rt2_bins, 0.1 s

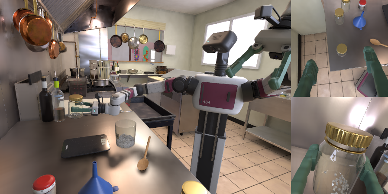R 431 -712 182, 58 -81 11, -82 -57 10, 76. L 603 44 426, 39 -47 -79, -65 -75 12, 90. Camera 1046 -39 456, -90 -37 -24, -39 92 4

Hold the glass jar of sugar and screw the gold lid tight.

0 141 138 142 123 127 129 103 128 128 128 128 128 128 25
